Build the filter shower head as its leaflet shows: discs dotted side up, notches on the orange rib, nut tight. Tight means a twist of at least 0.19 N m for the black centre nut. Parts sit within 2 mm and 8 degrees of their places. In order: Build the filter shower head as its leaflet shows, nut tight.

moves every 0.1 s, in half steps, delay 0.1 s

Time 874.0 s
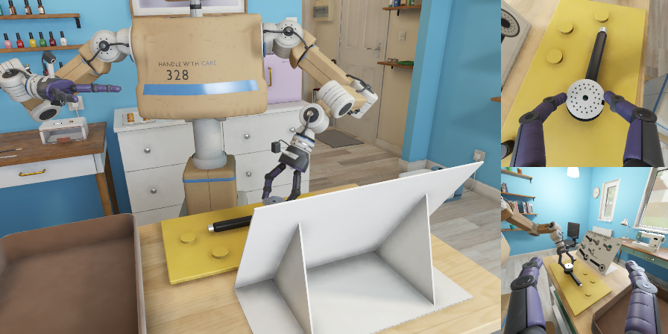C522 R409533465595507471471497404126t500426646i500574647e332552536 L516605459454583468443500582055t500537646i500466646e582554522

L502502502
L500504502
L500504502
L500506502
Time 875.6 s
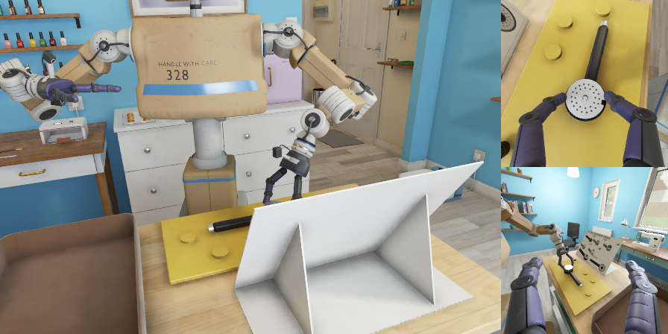C522 R409533465595507471471497404126t500426646i500574647e332552536 L516608459454583468443500582057t500538646i500465647e582555523

Lt500508500i500491500
Lt500504500i500493500
hold
Li500499500
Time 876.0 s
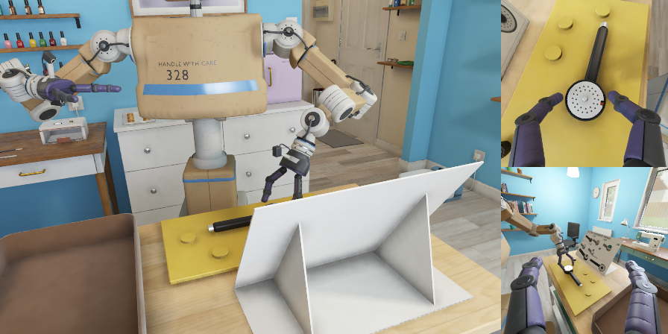C522 R409533465595507471471497404126t500426646i500574647e332552536 L516608459454583468443500582070t500545646i500458647e582555523

hold
hold
R512508500501498504500t500512500i500488500 L500490502t500488500i500512500
R526520497500496508500 L502478502500502500500
R547538491501494516500t500510499i500490499 L509464496503504493500t500488500i500512500e504470469
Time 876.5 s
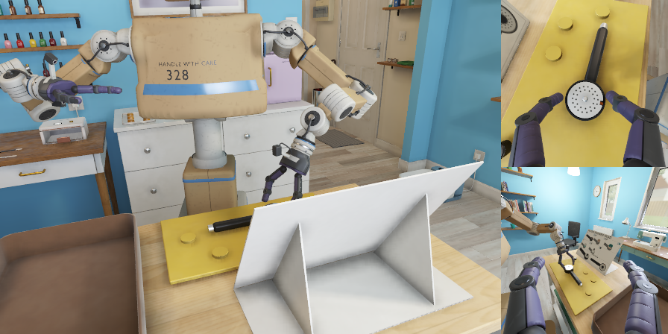C522 R411535465596509472472497404117t500433647i500567647e332552535 L516607459454583468443500582060t500539646i500462647e582555523

R567556487502492522500t500507499i500490499 L519456492505506487500t500498500i500503500e504452448
R576564483501490526500t500506500i500489500 L532462485509506482500t500495499i500508498e503440442
R580570482502490528500t500506500i500488500 L543472479510508480500t500499500i500502500e501438445
R582570482502488528500t500506500i500488500 L552482473510508480500t500495499i500506499e498438451
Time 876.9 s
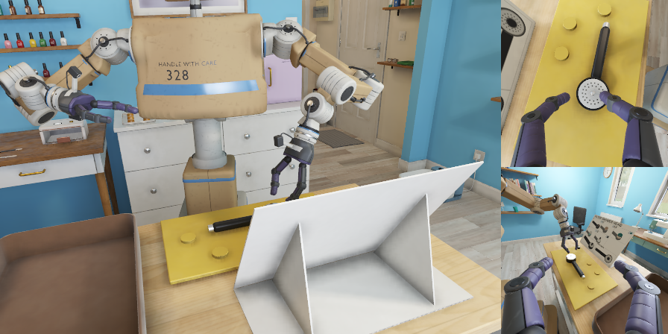C522 R425548461595524479480494402094t500443646i500553647e336552524 L521599456462588473447502585043t500531646i500471646e583546515

R580570482502488528500t500507500i500488500 L554492473510508480500t500497501i500501501e493444456
R582570482502488530500t500508500i500488500 L554496473510510478500t500497500i500504500e487446456
R582570484502488530500t500508500i500488500e570492423 L552498475510510480500t500501500i500499500e484450458
R582570484502488528500t500508500i500488500e571482427 L552496473510508480500t500501500i500499500e480450459
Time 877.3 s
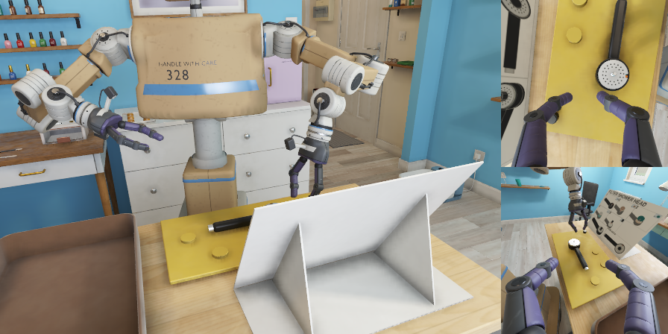C522 R443564457590543488490493401071t500452646i500539647e348553507 L533599450474595482453504588037t500527646i500474646e582534506

R580570482504488528500t500508500i500495500 L550496474510508480500t500500501i500499500e474452460
R582570482504488528500t500508500i500495500 L550496474510508480500t500499500e467456460
R582572482502488528500t500512500 L546498476511508482500e464460462
R580570482502488528500t500503500i500494499 L541500480509508484500e460468461
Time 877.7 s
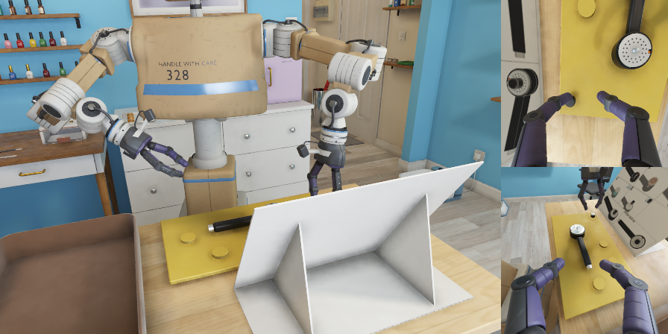C522 R458578453582558497500495400054t500461646i500531647e365549492 L543599445485598490458503591038t500528646i500473646e578524498

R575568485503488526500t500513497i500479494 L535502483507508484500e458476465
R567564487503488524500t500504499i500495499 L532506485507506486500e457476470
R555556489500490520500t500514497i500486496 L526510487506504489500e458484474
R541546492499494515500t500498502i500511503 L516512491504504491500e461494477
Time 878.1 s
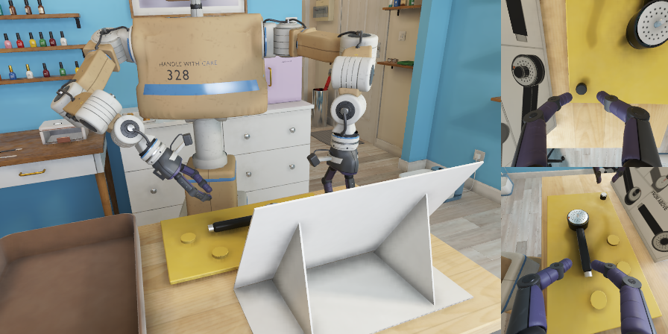C522 R475596449568573508512499401029t500473645i500519644e388543483 L553601440496600498464500593038t500527646i500473646e570518491

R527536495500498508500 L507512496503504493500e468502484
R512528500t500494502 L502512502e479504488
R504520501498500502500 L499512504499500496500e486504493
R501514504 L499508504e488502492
